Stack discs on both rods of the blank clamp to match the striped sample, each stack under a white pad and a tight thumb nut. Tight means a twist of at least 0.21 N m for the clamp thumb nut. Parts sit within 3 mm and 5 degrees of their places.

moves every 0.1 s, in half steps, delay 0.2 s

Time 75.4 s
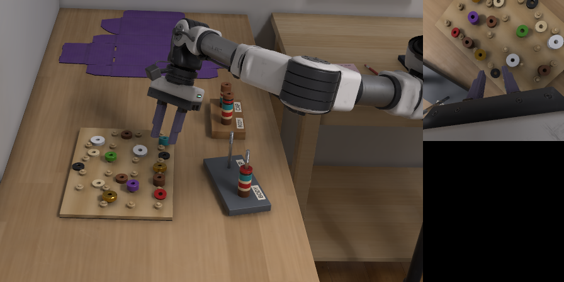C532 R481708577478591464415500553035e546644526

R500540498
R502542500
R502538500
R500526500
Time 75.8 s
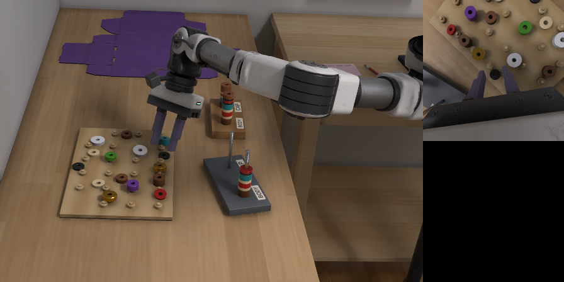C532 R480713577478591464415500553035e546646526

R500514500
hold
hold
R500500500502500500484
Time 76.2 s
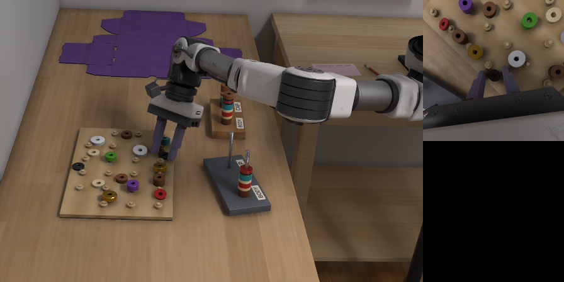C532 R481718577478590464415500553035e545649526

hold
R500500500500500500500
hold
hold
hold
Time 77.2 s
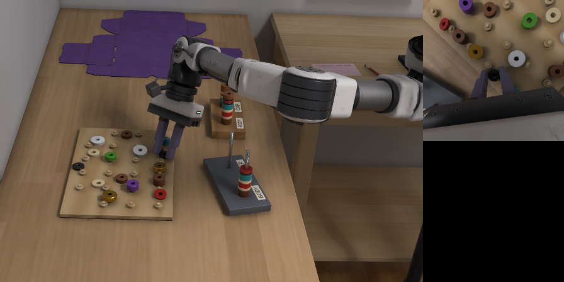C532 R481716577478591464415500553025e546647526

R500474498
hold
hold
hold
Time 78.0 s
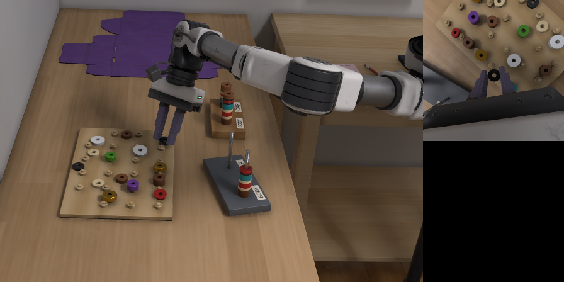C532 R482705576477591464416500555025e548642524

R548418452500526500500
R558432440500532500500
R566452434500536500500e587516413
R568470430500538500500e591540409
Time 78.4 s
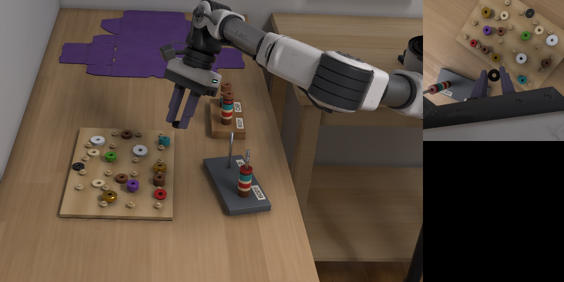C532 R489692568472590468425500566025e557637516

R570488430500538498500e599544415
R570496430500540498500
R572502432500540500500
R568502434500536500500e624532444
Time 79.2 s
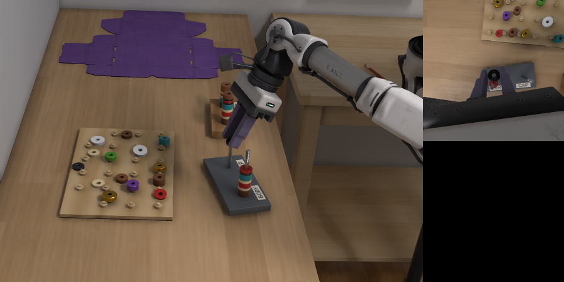C532 R516686543460590485465500594025e600647488

hold
hold
hold
R512502504
R524504509
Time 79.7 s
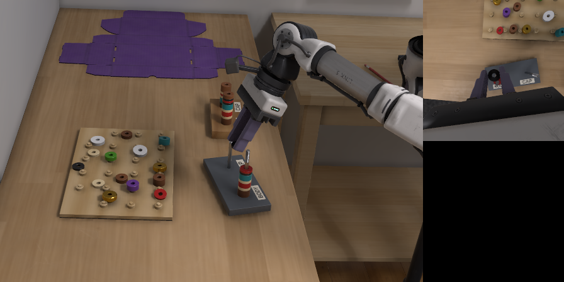C532 R517687541459590486469500595025e605649487

R530508509
R526510509
R514512504
R506516502
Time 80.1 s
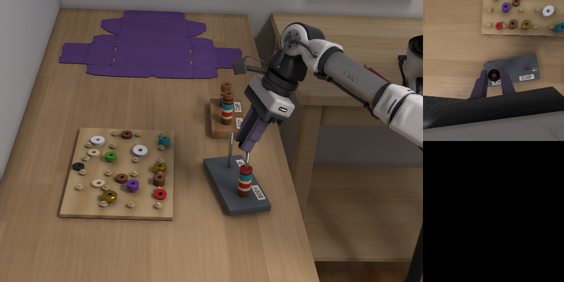C532 R522688543459590486469500595025e608650486

R500524500
R500532500
R500542500
R500548500
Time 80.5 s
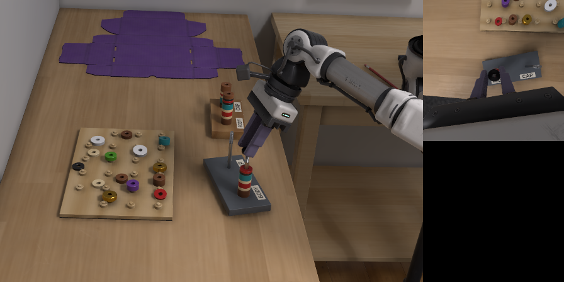C532 R523693543459590486469500595025e608652486

R500540500
R502524502500500500515
R502508500500500500510
R500502500
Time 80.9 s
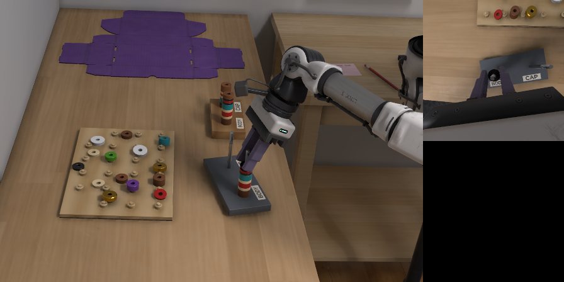C532 R523700543459590486469500595025e608655485

hold
hold
hold
hold
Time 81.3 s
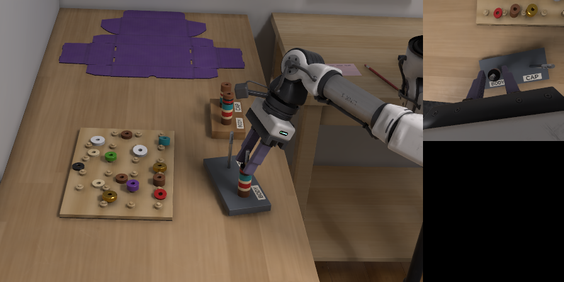C532 R523701543459590486469500595035e608655485

hold
R500476500
R498450500
R494418504
R484408513500502500500
R457428535500504500500
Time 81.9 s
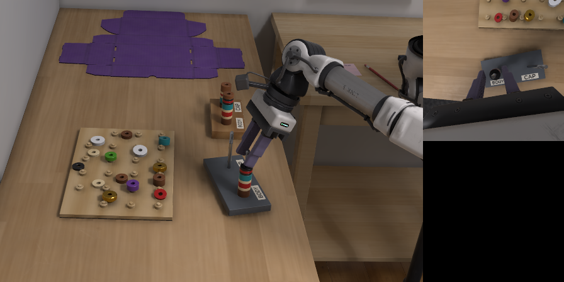C532 R522692543459590486469500595035e607651486

R428464560500506500500
R409492575500506498500
R407502577500506500500
R407508577500508500500
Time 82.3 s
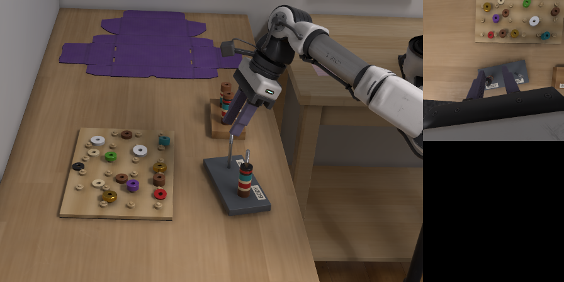C532 R513682551459590488472500596035e597644490

R407514577500508502500
R407524577500508502500
R409532575500506502500
R413540573500506500500
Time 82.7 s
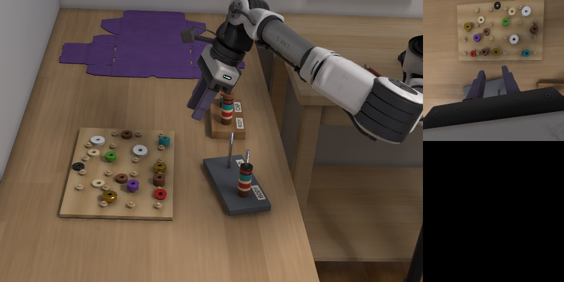C532 R492684568459591490477500597035e570641503

R413548571500508500500
R416556569
R420562567502506502500
R424568565502506502500
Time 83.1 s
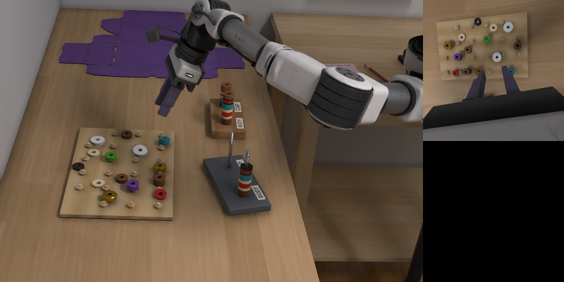C532 R477691581459591491481501598035e557643513

R426568561500508502500
R440556550
R457540537500504502500
R477522517
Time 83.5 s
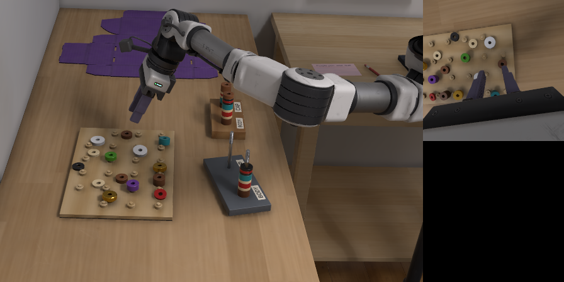C532 R460705595459591493485500599035e542652529

hold
R498502498500500500500
hold
R500502500
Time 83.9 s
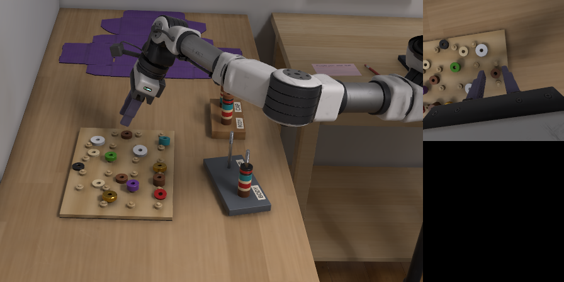C532 R457708597458591494486500599035e540654532

R500508500
R500518500
R500532500
R500542502
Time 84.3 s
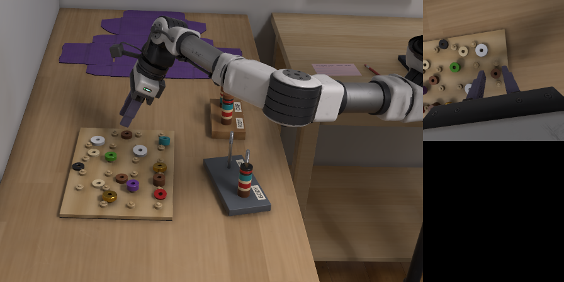C532 R457709597458591494486500599035e540655532

R500540502
R502532502
R502520500
hold
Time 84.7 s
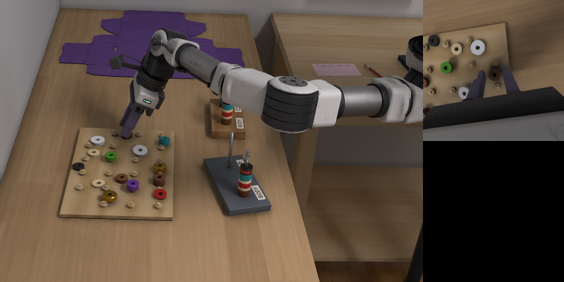C532 R457717597458591494486500599035e540658532

hold
R500500500500500500484
hold
hold
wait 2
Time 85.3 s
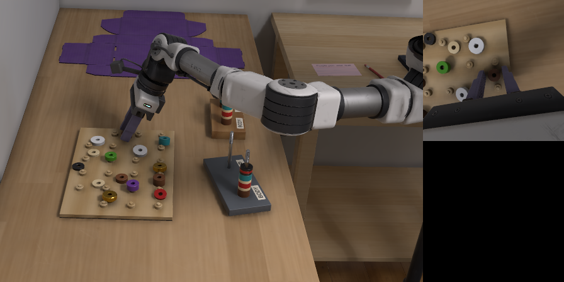C532 R457718597458591494486500599035e539659532

hold
R500496500
R500482500
R500464500
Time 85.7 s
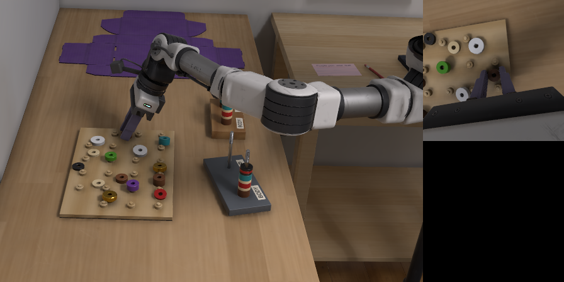C532 R457718597458591494486500599025e539659532

R498456500
R500458498
R500474500
hold
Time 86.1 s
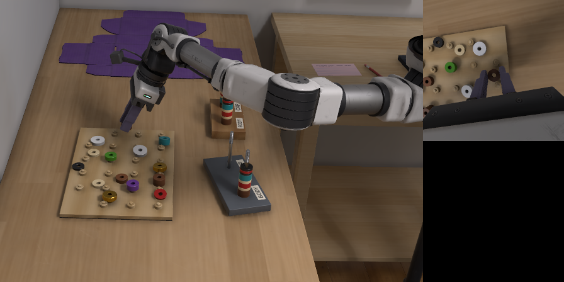C532 R457710597458591494486500599025e540655532

hold
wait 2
R512490486500498500500
R527478473
R546460456500496500500
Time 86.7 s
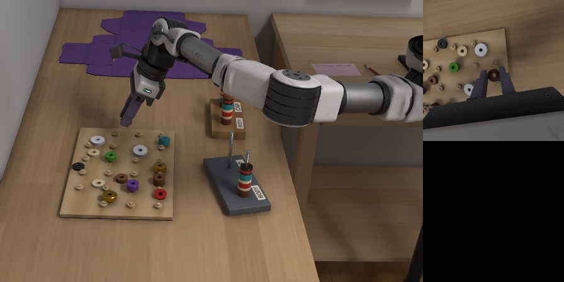C532 R457709597458591494486500599025e541654531

R560450444500496498500e546478438
R568444436500494500500e554472434
R570444432500494500500
R572446433500494498500
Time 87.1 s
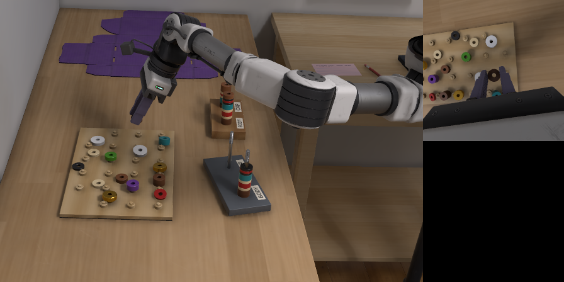C532 R465702590458590493484500599025e546650523

R572452430500494498500
R575460429500492498500
R577466427500492498500
R579476425500492498500
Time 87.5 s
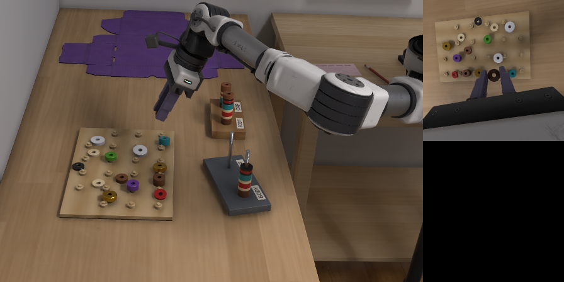C532 R481691574458590491479500598025e563644507

R581484425500494500500
R583492423500494500500
R583498423500494500500
R581502425500492498500
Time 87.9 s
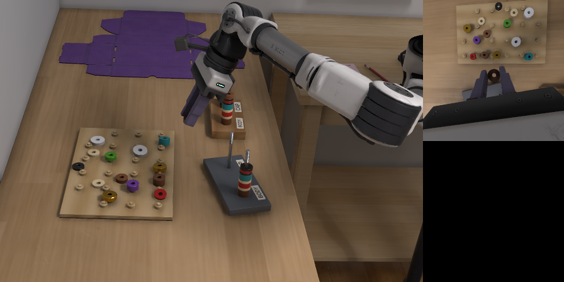C532 R497686560458590489475500597025e582643496

R577502429500492498500
R562502442
R543502459500496500500
R521502479
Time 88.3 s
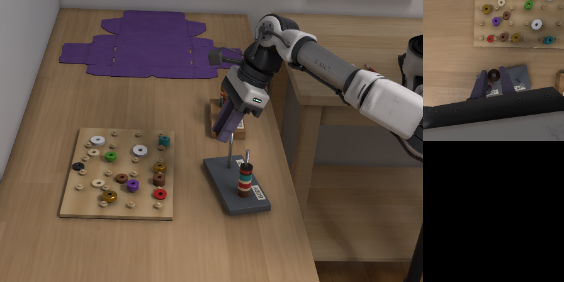C532 R513686545459590487470500595025e602646488

hold
R500500498
hold
hold
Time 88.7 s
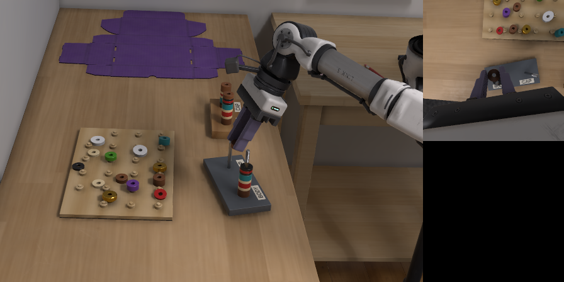C532 R517687541460590487469500595025e606647487

R514502504
R526504509
R530508509
R524510507
R514514504
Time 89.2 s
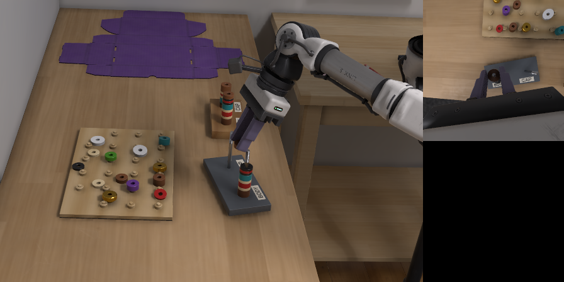C532 R520687542459590487469500595025e607647487

R506516502
R502524502
R500532500
R500538500
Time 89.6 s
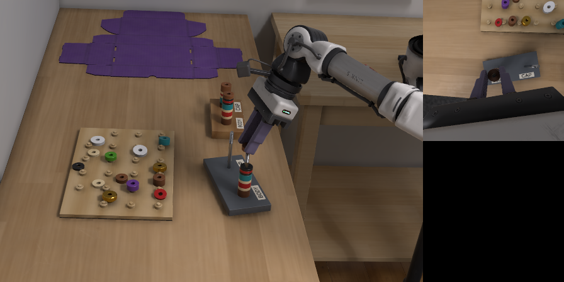C532 R523689543460590487469500595025e609648487

R500540500
R500532500
R500520500500500500515
R502508500500500500510
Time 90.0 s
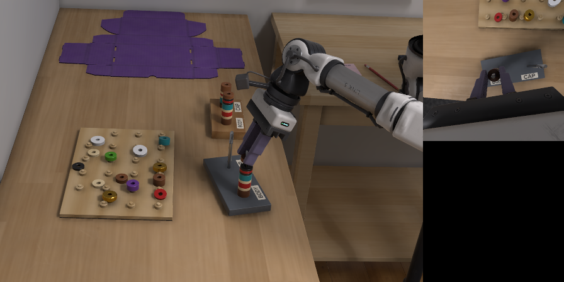C532 R523698543460591487469500595025e609651486

R500502500
hold
hold
hold
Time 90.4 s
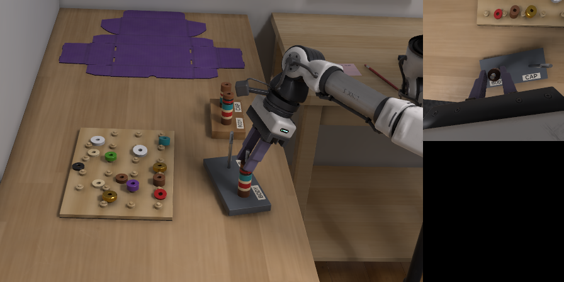C532 R523699543460590487469500595036e609652486

hold
hold
R500478500e500498500
R498454500
R492424504
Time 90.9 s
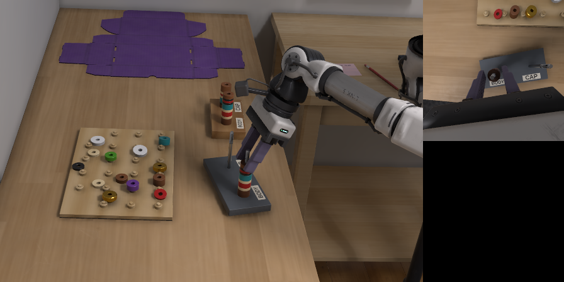C532 R523699543460590487469500595035e609652486

R480412509500498500506
R451432528500494500500
R422466543500490500500
R402494555500488500500
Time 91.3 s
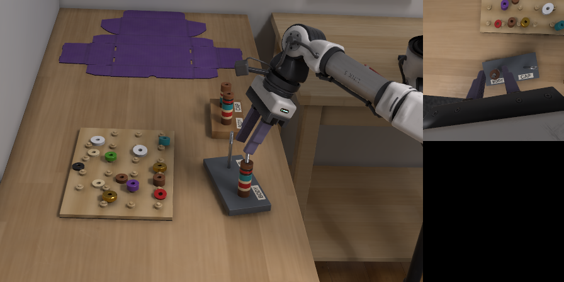C532 R520684544459590486468500595035e603644488

R398502556500486500500
R400508557500488500500
R400512557500488500500e386512556
R402518555500488500500e388532558
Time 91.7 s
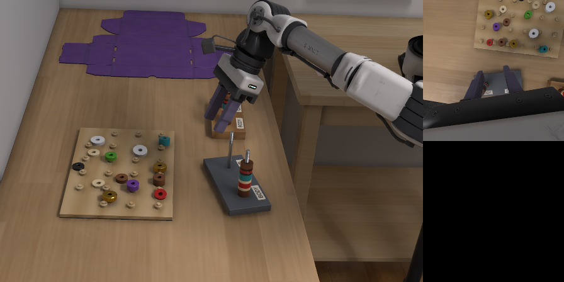C532 R502682555461591483460500592041e580637499

R402526555500488502500e396532564
R404532555498488502500e410520569
R404538555498488502500
R406544553500488502500
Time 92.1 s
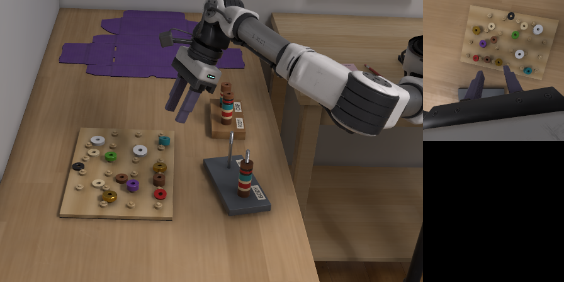C532 R484685564463591481453500588041e564642507

R408550551500490502500
R410554549500490502500
R410556551500490500500
R412558549500490502500
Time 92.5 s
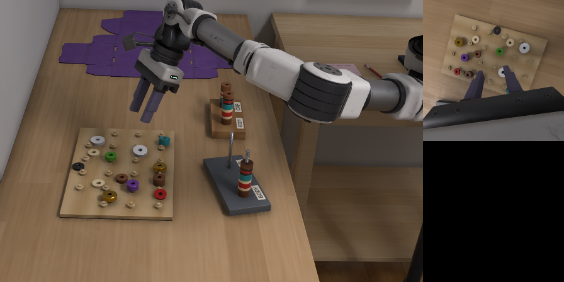C532 R466693575465591477446500584041e548646523

R416556547500490502500
R433546538500492502500
R451532526500494502500
R474518511
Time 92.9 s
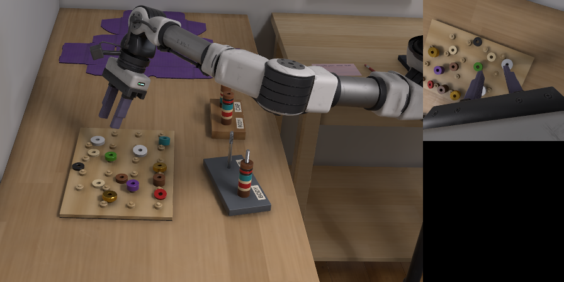C532 R449703585467591475440500580041e536653541

R490508504
hold
R500502500
hold
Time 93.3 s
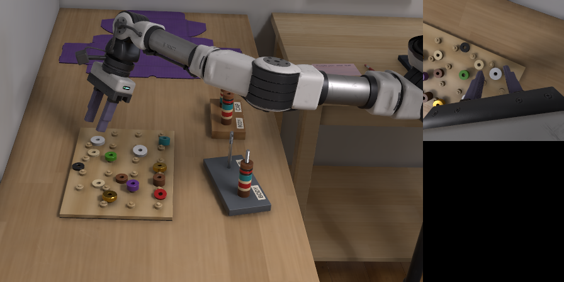C532 R442708588467591474438500579041e533656549

hold
R500512500
R502524500
R502538500
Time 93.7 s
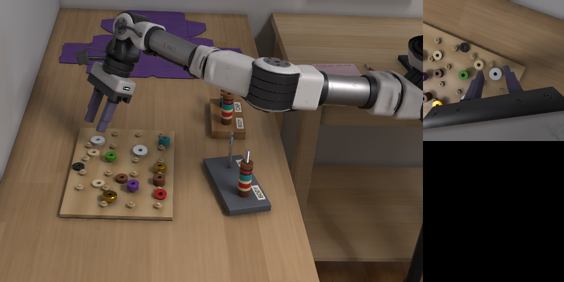C532 R442708588467591474438500579041e533656549

R502542500
R502538502
R500526502
R500514500
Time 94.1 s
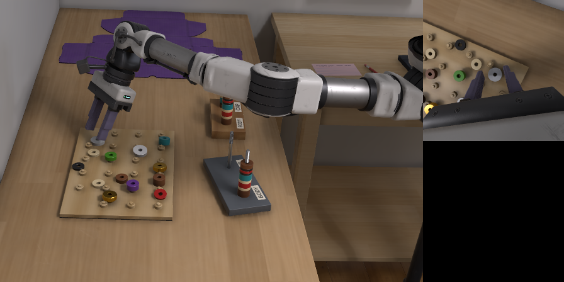C532 R442714588466591474438500579041e533659548

hold
hold
R500498500500500498483
hold
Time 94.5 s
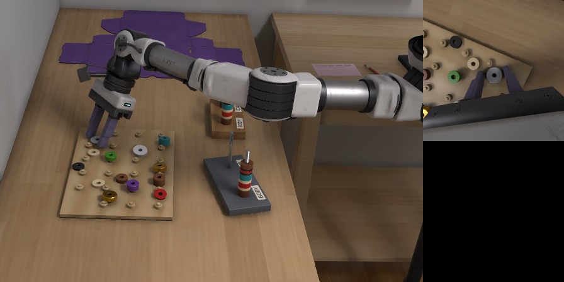C532 R442718588466591474438500579041e533661548

R500500502500500500500
hold
hold
hold
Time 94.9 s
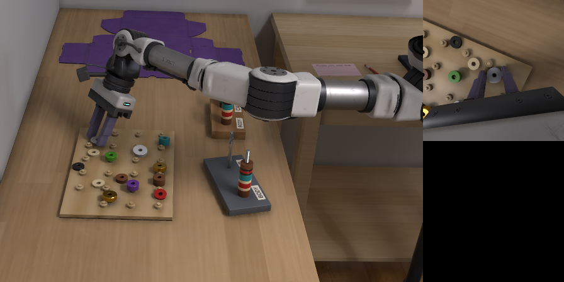C532 R442718588467591474438500579031e533661548

R500498500
R500482500500500500504
R500464500
R500454500
R500460500
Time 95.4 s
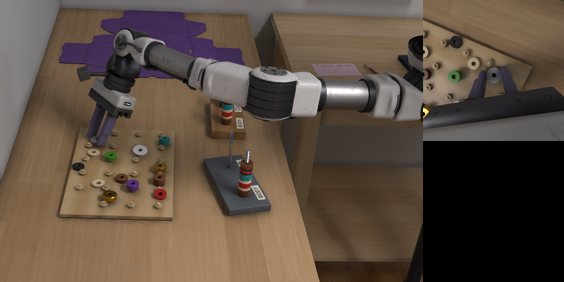C532 R442715588467591474438500579031e533659548

R498474500
hold
hold
hold
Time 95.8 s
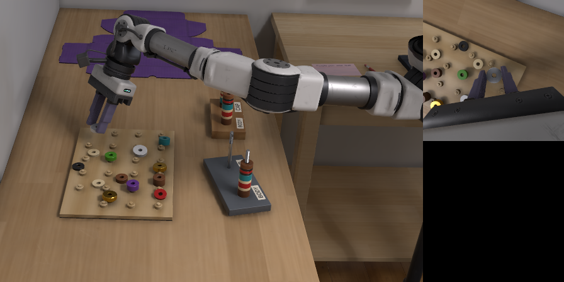C532 R442709588467591474438500579031e533657549

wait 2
R518490489500502500500
R537478475500504500500
R562460458500508500500
R576452449500510498500
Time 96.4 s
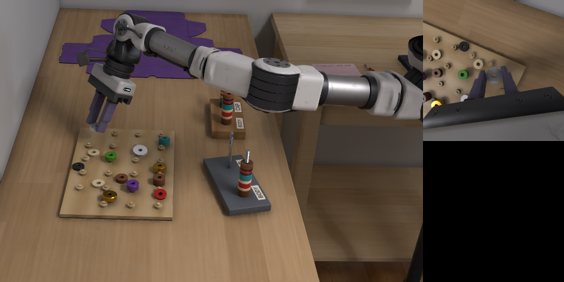C532 R444708587466591474439500579031e535655544

R586448443500512498500
R588448441500512498500
R590448441500512498500
R590450441500512498500e573476417
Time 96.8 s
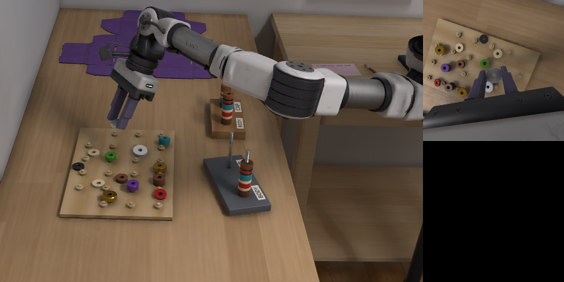C532 R457700579465590476444500583031e542649530

R592456441500512498500
R594466439500512498500
R596474437500512500500
R598480435500514500500
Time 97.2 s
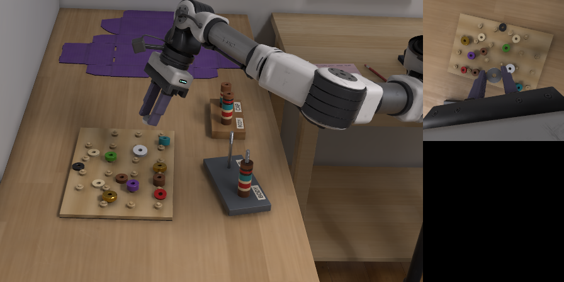C532 R475690567463590479451500587031e557644513

R598490435500514498500
R598496435500512498500
R598502437500512498500
R594502439500512498500
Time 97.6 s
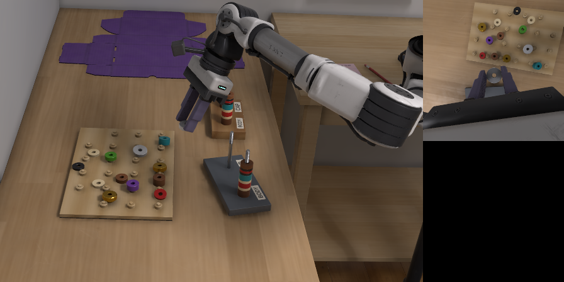C532 R497686554461590483461500592031e583644495

R578502451500510498500
R555502464502508500500
R529502481
hold
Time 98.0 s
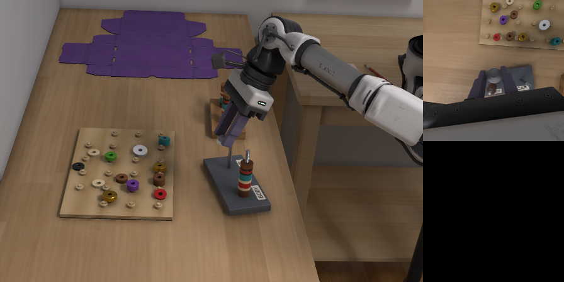C532 R513686544460590486467500594031e599647488

hold
R500500500
hold
hold
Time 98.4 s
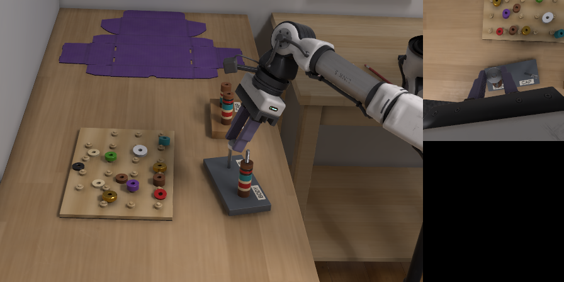C532 R517686541460591487469500595031e604649487

R514502504
R528504509
R534506509e518510495
R528510509
R516514505
